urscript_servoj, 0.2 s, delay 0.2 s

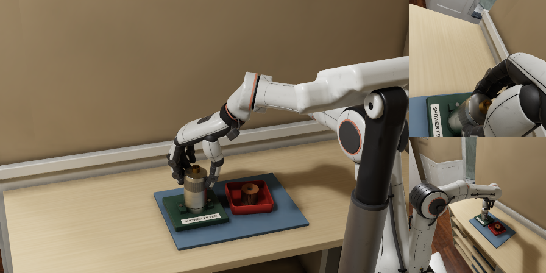R joints -15 16 95 21 55 -77, 622 262 119, -3 0 -100, 53 85 -1, 49, tips 21 32 176, 30 102 178, 6 102 178, -18 97 172, -40 100 156. Torso joints 426. Base. Camera -756 547 1095, 84 -19 -52, -20 -98 3
servoj([-0.2569, 0.2828, 1.6610, 0.3620, 0.9552, -1.3426])
rq_move(164)
set_thumb([0.021, 0.032, 0.176])
set_index([0.030, 0.102, 0.178])
set_middle([0.006, 0.102, 0.178])
set_ring([-0.018, 0.097, 0.172])
set_little([-0.040, 0.100, 0.156])
set_torso([0.426])
set_base([0.000, 0.000, 0.0000])

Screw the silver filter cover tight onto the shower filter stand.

servoj([-0.3479, 0.1867, 1.7823, 0.1191, 0.6677, -0.6242])
rq_move(191)
set_thumb([0.022, 0.052, 0.172])
set_index([0.029, 0.091, 0.176])
set_middle([0.006, 0.095, 0.176])
set_little([-0.039, 0.100, 0.155])
